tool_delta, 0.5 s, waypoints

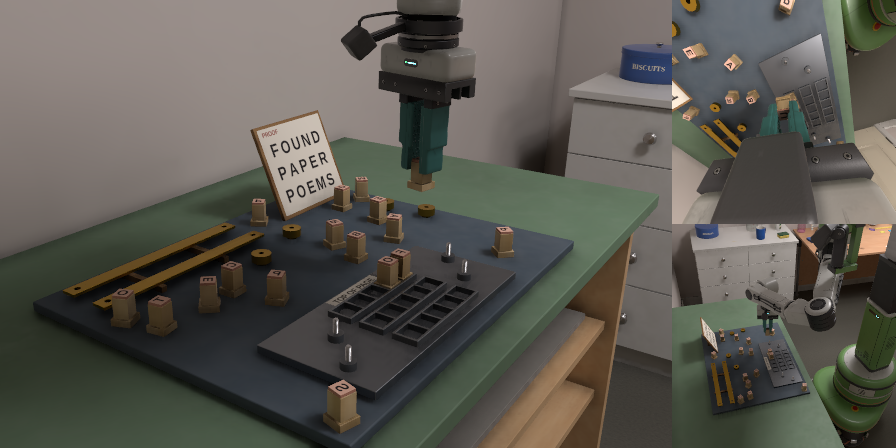R 96 229 790, -1 100 0, 67 0 -74, 16. Base. Camera 385, 0 36 93, 100 0 0

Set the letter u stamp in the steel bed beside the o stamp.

R412521554500499476484 B500500500
